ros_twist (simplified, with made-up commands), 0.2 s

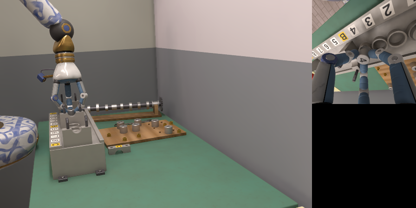R 339 -9 124, 0 -22 -97, 86 50 -11, 23, tips 0 -20 146, 16 9 146, -17 9 146. Base. Camera 306 -1027 353, 29 93 -22, 95 -30 -4

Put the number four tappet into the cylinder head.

twist: {linear: {x: 0.003, y: -0.002, z: -0.008}, angular: {x: -0.04, y: 0.04, z: 0.00}}
gripper: {position: 0.008}
thumb: {thumb_x: 0.000, thumb_y: 0.000, thumb_z: 0.000}
index: {index_x: 0.000, index_y: 0.000, index_z: 0.000}
middle: {middle_x: 0.000, middle_y: 0.000, middle_z: 0.000}
cmd_vel: {linear: {x: 0.000, y: 0.000}, angular: {z: 0.00}}
